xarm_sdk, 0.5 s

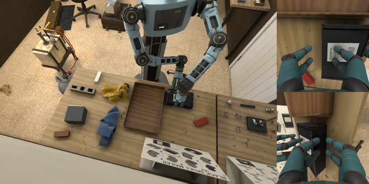R 394 28 38, 67 -31 -67, -61 28 -74, 14, tips 19 -15 131, 19 15 131, -19 15 131, -19 -15 131. L 522 -9 72, 8 -4 -100, -90 42 -9, 54, tips 18 35 131, 19 -35 131, -19 -35 131, -19 33 131. Base. Camera 868 -375 1054, -45 10 -89, 24 97 -1
right.set_servo_cartesian([393.8, 28.2, 38.0, -132.0, -0.2, -114.8])
right.set_gripper_position(105)
right.move_thumb(18.8, -14.6, 131.2)
right.move_index(18.6, 15.4, 131.3)
right.move_middle(-18.6, 15.1, 131.1)
right.move_ring(-18.6, -14.9, 131.0)
left.set_servo_cartesian([522.1, -9.5, 72.2, -174.9, -0.1, -114.7])
left.set_gripper_position(413)
left.move_thumb(18.3, 35.0, 130.8)
left.move_index(18.6, -35.5, 131.0)
left.move_middle(-18.6, -35.2, 131.1)
left.move_ring(-18.6, 33.3, 130.8)
base.move(0.0, 0.0, 0.0)

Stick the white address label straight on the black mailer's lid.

right.set_servo_cartesian([394.3, 27.8, 37.9, -132.0, -0.2, -114.8])
right.set_gripper_position(111)
right.move_thumb(19.1, -14.9, 131.3)
right.move_index(18.6, 15.5, 131.3)
right.move_middle(-18.6, 15.3, 131.1)
right.move_ring(-18.6, -15.4, 131.2)
left.set_servo_cartesian([495.0, 3.3, 68.8, -174.8, -0.1, -114.7])
left.set_gripper_position(421)
left.move_thumb(18.3, 35.8, 131.0)
left.move_index(18.6, -35.8, 131.0)
left.move_middle(-18.6, -35.5, 131.1)
left.move_ring(-18.6, 38.0, 131.1)
base.move(0.1, 0.1, 0.0)
